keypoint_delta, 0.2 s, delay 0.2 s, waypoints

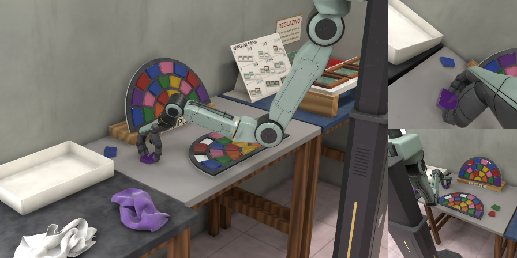R -161 905 1899, 0 100 0, -73 0 69, 43, tips 20 24 148, 31 87 149, 8 87 149, -13 48 77. Base. Camera 927, 0 39 92, 100 -1 0

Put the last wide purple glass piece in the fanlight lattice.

R500460500489500511511500489t501513498i499492499m500493499r500500496 B500500500
